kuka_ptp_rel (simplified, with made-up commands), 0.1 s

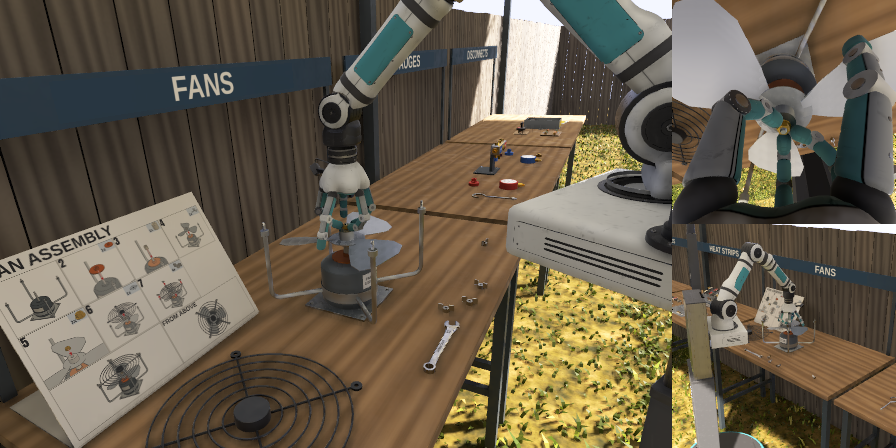R joints -29 32 104 0 44 168, 527 256 171, 0 0 -100, -76 -65 1, 16, tips 0 -16 132, 94 -30 143, 9 13 132, -9 13 132, -93 -30 143. Torso joints 791. Base. Camera -227 779 526, 78 -51 -35, -57 -82 -6

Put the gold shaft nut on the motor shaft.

PTP_REL {A1 -0.07, A2 -0.03, A3 -0.07, A4 -0.07, A5 0.22, A6 -1.77}
GRIP(20.3)
SET_thumb({thumb_x 0.0, thumb_y 0.4, thumb_z 0.9})
SET_index({index_x 3.9, index_y -0.7, index_z -2.9})
SET_little({little_x -5.1, little_y -1.0, little_z -3.1})
